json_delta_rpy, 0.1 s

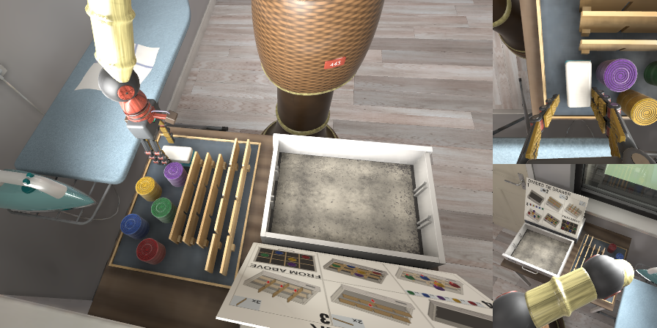R 276 -545 44, 0 0 -100, 94 -34 0, 68. Camera 773 -332 728, -49 1 -87, 22 97 -11

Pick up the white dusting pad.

{"arm": {"position": {"x": -2.4, "y": 5.4, "z": 0.3}, "rotation": {"roll": -0.2, "pitch": 0.0, "yaw": -0.3}}}
